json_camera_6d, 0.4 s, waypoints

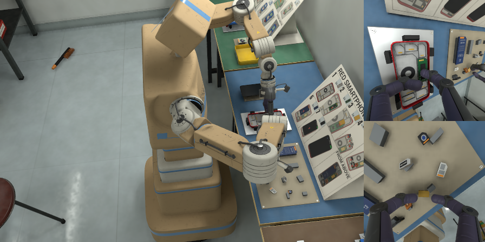R 321 212 1336, 8 64 77, -67 60 -43, 25, tips 0 -21 130, 0 20 131. L 368 -10 1479, 12 92 37, 4 37 -93, 0, tips 0 0 146, 0 -11 109. Base. Camera 1201, -9 -64 -77
{"right": {"position": [0.321, 0.212, 1.336], "rotation": [0.736, 0.482, -0.476, -0.672, 0.603, -0.430], "gripper": 0.025, "thumb": [0.000, -0.021, 0.130], "index": [0.000, 0.020, 0.131]}, "left": {"position": [0.368, -0.010, 1.479], "rotation": [0.992, -0.130, -0.009, 0.040, 0.367, -0.929], "gripper": 0.000, "thumb": [0.000, 0.000, 0.146], "index": [0.000, -0.011, 0.109]}, "base": [0.000, 0.000, 0.000]}

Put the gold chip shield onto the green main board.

{"right": {"position": [0.322, 0.218, 1.343], "rotation": [0.736, 0.481, -0.476, -0.672, 0.603, -0.429], "gripper": 0.025, "thumb": [0.000, -0.021, 0.130], "index": [0.000, 0.020, 0.130]}, "left": {"position": [0.369, -0.005, 1.488], "rotation": [0.992, -0.123, -0.012, 0.035, 0.374, -0.927], "gripper": 0.000, "thumb": [0.000, 0.000, 0.146], "index": [0.000, -0.012, 0.109]}, "base": [0.001, 0.000, 0.000]}
